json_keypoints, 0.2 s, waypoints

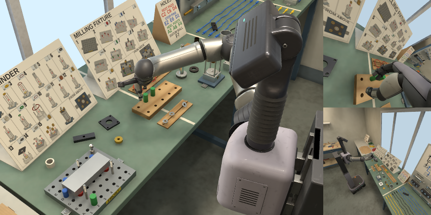R 515 -363 947, 0 1 -100, 50 -87 -1, 29, tips 13 18 104, 20 60 105, 5 60 105, -8 34 55. Base. Camera 54 645 1819, 26 -72 -65, -94 -34 -1
{"arm": {"points": [515.1, -364.0, 1067.4, 502.9, -341.4, 947.7, 527.3, -384.0, 947.2], "thumb": [12.9, 18.2, 104.3], "index": [20.0, 60.3, 105.5], "middle": [5.4, 59.7, 104.8], "ring": [-8.3, 33.9, 55.4]}, "base": [0.0, 0.0, 0.000]}

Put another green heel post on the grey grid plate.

{"arm": {"points": [518.4, -423.2, 1052.5, 507.0, -402.1, 932.4, 531.1, -444.3, 932.6], "thumb": [13.0, 18.1, 104.4], "index": [20.8, 60.2, 105.2], "middle": [5.4, 59.8, 104.8], "ring": [-8.3, 34.0, 54.7]}, "base": [-0.2, -0.2, 0.000]}
